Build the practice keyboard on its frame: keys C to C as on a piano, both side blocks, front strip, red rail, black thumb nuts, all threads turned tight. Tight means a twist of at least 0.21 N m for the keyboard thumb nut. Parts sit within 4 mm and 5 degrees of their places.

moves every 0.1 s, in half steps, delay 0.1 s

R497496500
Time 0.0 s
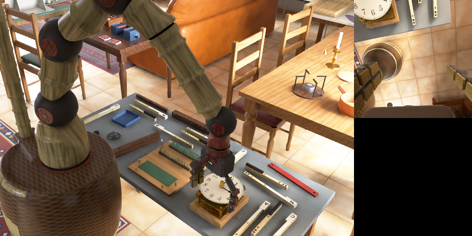C533 R532703450499600500564501423132e465556471

B503500500
B511500500
R499498502 B521500500
B529500500
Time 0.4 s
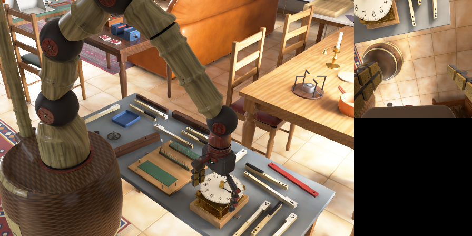C533 R534703452500600500564501423132e466556472

B534500500
B534500500
B530500500
B522500500
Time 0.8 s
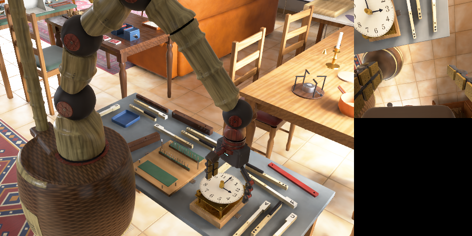C533 R545703461499600500564501423132e476556481

B512500500
hold
hold
hold
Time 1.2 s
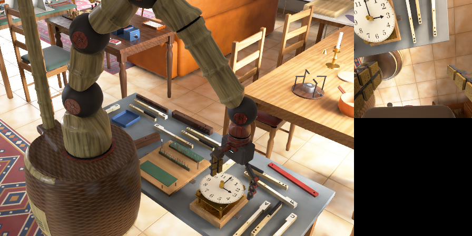C533 R548703463499600500564501423132e480556484

hold
R526486509500500500460
R548474513500504500460
R565474516500528500460
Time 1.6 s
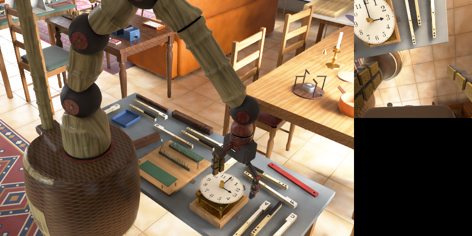C533 R551701464499600500564501423132e481556485

R570486517500556500500
R565500516501570498460
R556510514500572497460
R546518512500572497460
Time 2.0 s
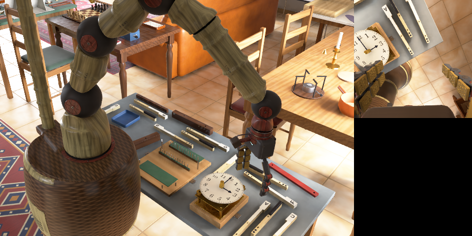C533 R566700468499600501528501404113e489560486

R540522510501574498460
R533528509501574498460
R531530508500572497460
R527532507500572497460
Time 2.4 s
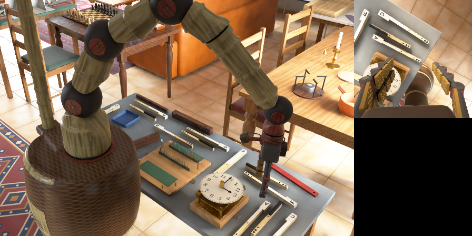C533 R574706470499600501475500403076e497566486

R525530506501574498460
R522532507501574498465
R521534505500574500500
R521534505498574499500
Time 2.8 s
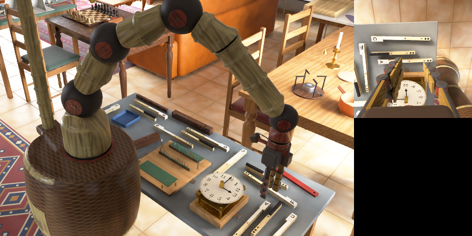C533 R580714471500600501429500430040e503572486

R520534507498574499500
R518536506501572498500
R518538506501572498500
R519538504500574497500
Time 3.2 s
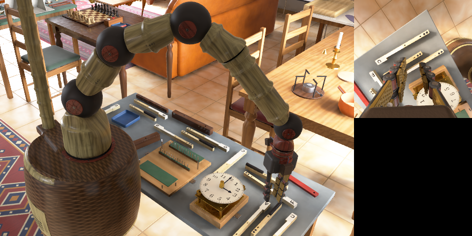C533 R585722472499600500403499476028e509579486

R518540506500574497500
R521542505501574498500
R521546505500574500500
R525552506500574500500
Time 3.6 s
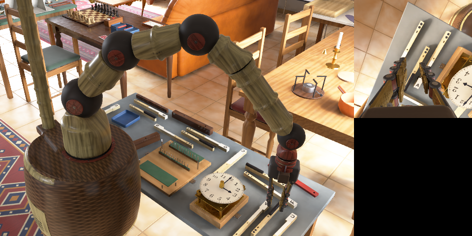C533 R590732473499600501405499530028e515587486

R527560507500570497500
R530570510500554497500
R530574510500534497500
R522566507501516498500
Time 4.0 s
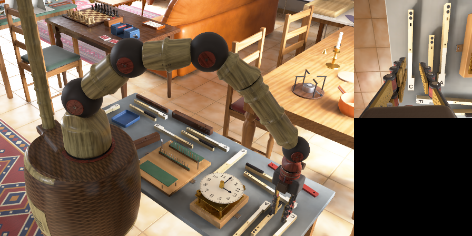C533 R597746475499600500427499568028e522599486

R512550504
R502524501500500497500
hold
hold
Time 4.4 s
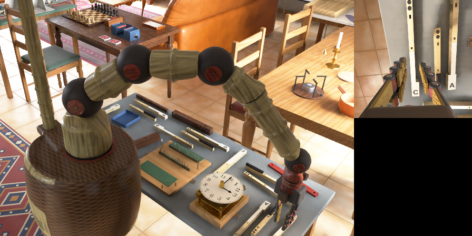C533 R599755476500600500430499571028e527610486

hold
hold
hold
hold
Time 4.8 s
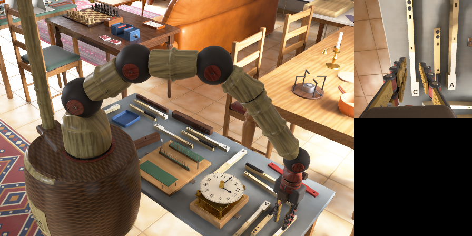C533 R599755476500600500430500571028e527609486

R496494499
hold
R497494500
hold
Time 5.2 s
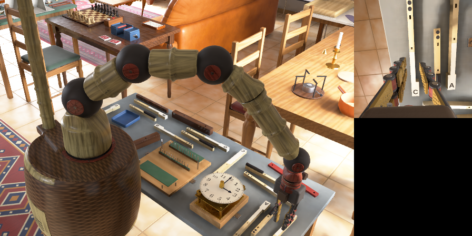C533 R599755476500600500430500571028e527609486

hold
R497514500
R497530498
R497544498
R501544498
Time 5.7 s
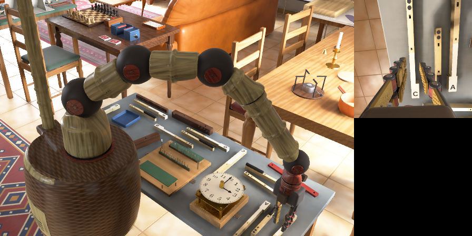C533 R599758476500600500430499571028e528612486

R497538500
R497526500
R497510500
hold
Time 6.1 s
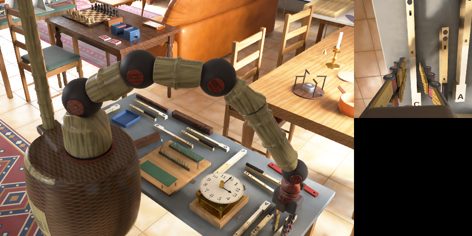C533 R599767475500600500430500571028e530619485

hold
R497496500500500500472
R497496500
hold
hold
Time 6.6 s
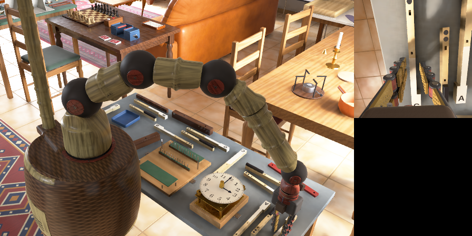C533 R599768475500600500430500571028e530619485

hold
hold
hold
hold
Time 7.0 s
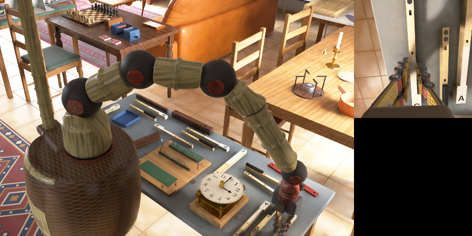C533 R599768475500600500430500571013e530619485

hold
hold
hold
hold
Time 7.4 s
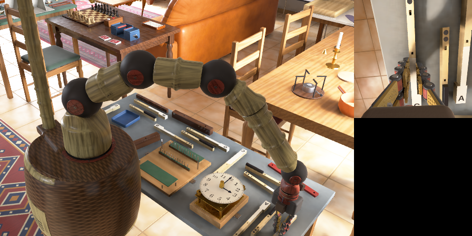C533 R599768475500600500430500571012e530619485

hold
hold
R497494500
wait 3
R497472500
R497444500
R496412502
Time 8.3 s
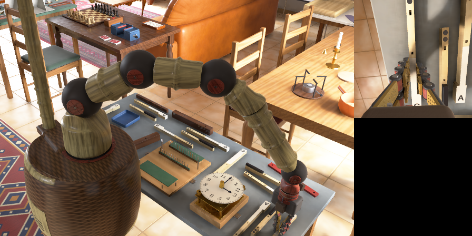C533 R599766475500600500430500571012e529618485

R488396506
R483386512
R475388521
R458402536
